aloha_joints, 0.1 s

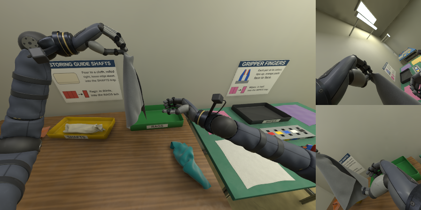R joints 60 55 -60 128 28 -30 132, 515 -36 1123, 14 98 -16, 99 -14 5, 40, tips 15 19 124, 21 75 125, 4 74 125, -12 75 122, -28 77 109. L joints 73 38 -21 94 108 -59 -25, 548 124 1335, 38 -75 -54, -11 54 -83, 0, tips 16 -46 121, 21 -59 125, 4 -54 124, -13 -51 122, -27 -54 110. Torso joints 656. Base. Head 0 34. Camera 139 0 1386, 83 0 -56, 0 -100 0
[1.277, 0.658, -0.361, 1.643, 1.885, -1.033, -0.443, 0.00, 0.016, -0.046, 0.121, 0.021, -0.059, 0.125, 0.004, -0.054, 0.124, -0.013, -0.051, 0.122, -0.027, -0.054, 0.110, 1.050, 0.963, -1.048, 2.243, 0.493, -0.525, 2.300, 0.42, 0.015, 0.019, 0.124, 0.021, 0.075, 0.125, 0.004, 0.074, 0.125, -0.012, 0.075, 0.122, -0.028, 0.077, 0.109, 0.656, 0.000, 0.000, 0.000, -0.001, 0.594]

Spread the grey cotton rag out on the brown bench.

[1.270, 0.630, -0.329, 1.598, 1.971, -1.097, -0.512, 0.00, 0.019, -0.067, 0.110, 0.020, -0.041, 0.118, 0.005, -0.047, 0.121, -0.013, -0.051, 0.122, -0.027, -0.054, 0.110, 1.111, 0.991, -1.119, 2.196, 0.611, -0.399, 2.219, 0.42, 0.015, 0.019, 0.124, 0.021, 0.075, 0.125, 0.004, 0.074, 0.125, -0.012, 0.075, 0.122, -0.028, 0.078, 0.109, 0.656, 0.000, 0.000, 0.000, -0.001, 0.596]
